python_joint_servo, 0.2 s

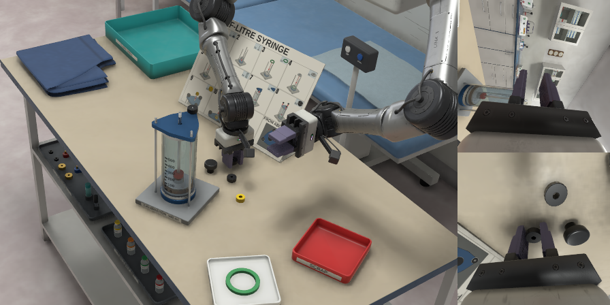R joints 33 23 -85 84 38 -69 -13, 363 -87 24, 0 0 -100, 99 -15 0, 24. L joints 55 35 -119 110 -47 -95 29, 458 154 258, 100 -1 0, 0 0 100, 26. Torso joints 615. Base. Camera 1433 1037 1191, -55 -59 -59, -76 65 6
right.servo_j([0.581, 0.406, -1.482, 1.465, 0.665, -1.205, -0.224])
right.gripper.move(0.024)
left.servo_j([0.967, 0.619, -2.078, 1.922, -0.823, -1.658, 0.509])
left.gripper.move(0.026)
torso.move(0.615)
base.move(0.000, 0.000, 0.000)

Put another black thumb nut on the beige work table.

right.servo_j([0.571, 0.396, -1.483, 1.431, 0.658, -1.176, -0.234])
right.gripper.move(0.044)
